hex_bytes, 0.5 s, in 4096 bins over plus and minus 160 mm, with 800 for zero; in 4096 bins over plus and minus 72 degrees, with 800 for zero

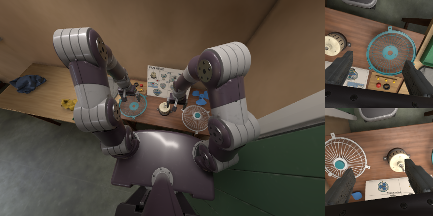R 90 642 335, 0 100 0, -99 0 13, 94. L -209 630 389, 0 100 0, -99 0 13, 94. Base. Camera 963, 0 89 45, 100 0 0

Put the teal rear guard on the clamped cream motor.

8317D67ED7FD7FC8000008317D67E57FD7FC8000009278C57EB
